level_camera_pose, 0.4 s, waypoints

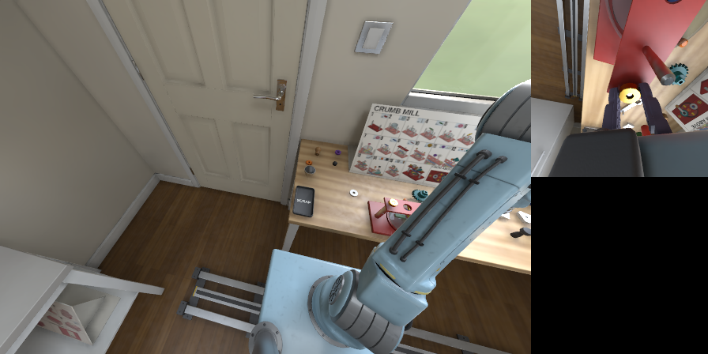R 628 529 235, 1 100 0, -30 0 95, 25. Base. Camera 660, 0 80 60, 100 0 0
R657632309501600500470500595025 B500500500

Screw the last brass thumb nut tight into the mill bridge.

R657632309501600500469500595040
